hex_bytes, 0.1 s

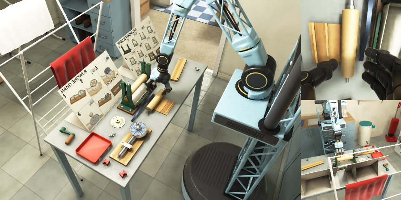R 46 1065 1094, -11 99 6, -86 -12 50, 54, tips 0 -39 176, 30 38 178, 0 38 178, -30 37 178. Camera 1160, 0 73 69, 100 0 0

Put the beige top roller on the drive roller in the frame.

8027FC817800800800A5D800800800800800800800800800800800800
